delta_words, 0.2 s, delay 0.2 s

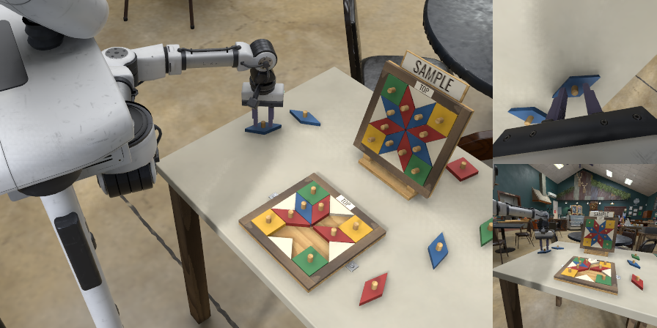R 26 1090 1236, 1 100 0, -100 1 9, 30. Base. Camera 1921, -1 71 70, 100 2 0

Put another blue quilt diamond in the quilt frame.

R down 2 close 30 B500500500
